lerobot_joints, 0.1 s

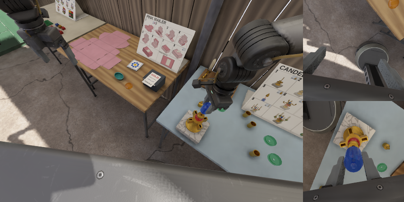R joints 112 28 -113 131 -68 7 -90, 406 -194 239, 0 0 -100, 98 18 0, 35. L joints -36 134 36 108 -70 29 140, 474 421 365, 0 0 -100, 0 -100 0, 110. Torso joints 763. Base. Camera 120 8 685, 54 7 -84, 12 -99 0
{"right_j1.pos": 111.8, "right_j2.pos": 28.1, "right_j3.pos": -113.1, "right_j4.pos": 131.2, "right_j5.pos": -68.5, "right_j6.pos": 6.6, "right_j7.pos": -89.7, "right_grip.pos": 31, "left_j1.pos": -36.5, "left_j2.pos": 133.8, "left_j3.pos": 36.3, "left_j4.pos": 107.7, "left_j5.pos": -70.0, "left_j6.pos": 29.3, "left_j7.pos": 139.7, "left_grip.pos": 100, "t1.pos": 763.0, "forward.pos": 0.0, "left.pos": 0.0, "turn_left.pos": 0.0}

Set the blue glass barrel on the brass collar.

{"right_j1.pos": 108.6, "right_j2.pos": 27.5, "right_j3.pos": -115.3, "right_j4.pos": 130.6, "right_j5.pos": -67.2, "right_j6.pos": 2.2, "right_j7.pos": -90.4, "right_grip.pos": 23, "left_j1.pos": -36.4, "left_j2.pos": 133.7, "left_j3.pos": 36.3, "left_j4.pos": 107.9, "left_j5.pos": -70.0, "left_j6.pos": 29.2, "left_j7.pos": 139.8, "left_grip.pos": 100, "t1.pos": 763.1, "forward.pos": 0.0, "left.pos": 0.0, "turn_left.pos": 0.0}
